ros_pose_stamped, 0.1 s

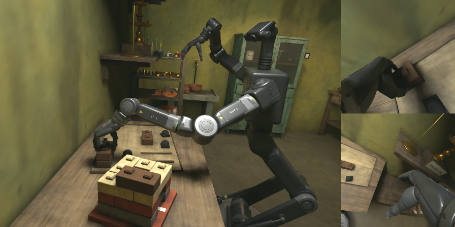R 406 -163 1240, 0 0 -100, 100 0 0, 96, tips 15 -12 123, 21 106 124, 4 106 125, -13 107 122, -28 104 102. L 659 447 874, 0 0 -100, -94 -34 0, 36, tips 15 -11 124, 15 -81 126, 6 -43 74, -10 -40 66, -22 -39 59. Base. Camera 234 1209 1324, 19 -93 -31, -97 -22 8
right_pose: {position: {x: 0.4059, y: -0.1627, z: 1.2403}, orientation: {x: 0.707, y: 0.707, z: -0.001, w: 0.000}}
right_gripper: {position: 0.0960}
right_thumb: {thumb_x: 0.0150, thumb_y: -0.0120, thumb_z: 0.1231}
right_index: {index_x: 0.0211, index_y: 0.1056, index_z: 0.1242}
right_middle: {middle_x: 0.0040, middle_y: 0.1063, middle_z: 0.1253}
right_ring: {ring_x: -0.0125, ring_y: 0.1067, ring_z: 0.1216}
right_little: {little_x: -0.0281, little_y: 0.1044, little_z: 0.1022}
left_pose: {position: {x: 0.6586, y: 0.4471, z: 0.8742}, orientation: {x: 0.817, y: -0.576, z: -0.002, w: 0.001}}
left_gripper: {position: 0.0356}
left_thumb: {thumb_x: 0.0151, thumb_y: -0.0114, thumb_z: 0.1245}
left_index: {index_x: 0.0152, index_y: -0.0806, index_z: 0.1255}
left_middle: {middle_x: 0.0065, middle_y: -0.0434, middle_z: 0.0741}
left_ring: {ring_x: -0.0097, ring_y: -0.0404, ring_z: 0.0657}
left_little: {little_x: -0.0215, little_y: -0.0394, little_z: 0.0595}
base: {forward: 0.0000, left: 0.0000, turn_left: 0.000}

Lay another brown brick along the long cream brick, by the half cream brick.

right_pose: {position: {x: 0.4062, y: -0.1625, z: 1.2402}, orientation: {x: 0.707, y: 0.707, z: -0.001, w: 0.000}}
right_thumb: {thumb_x: 0.0149, thumb_y: -0.0120, thumb_z: 0.1231}
left_pose: {position: {x: 0.6586, y: 0.4471, z: 0.8741}, orientation: {x: 0.817, y: -0.576, z: -0.002, w: 0.001}}
left_gripper: {position: 0.0179}
left_thumb: {thumb_x: 0.0181, thumb_y: -0.0466, thumb_z: 0.1160}
left_index: {index_x: 0.0191, index_y: -0.0474, index_z: 0.1165}
left_middle: {middle_x: 0.0065, middle_y: -0.0434, middle_z: 0.0711}
left_ring: {ring_x: -0.0097, ring_y: -0.0404, ring_z: 0.0627}
left_little: {little_x: -0.0210, little_y: -0.0394, little_z: 0.0564}
base: {forward: 0.0000, left: 0.0001, turn_left: 0.000}
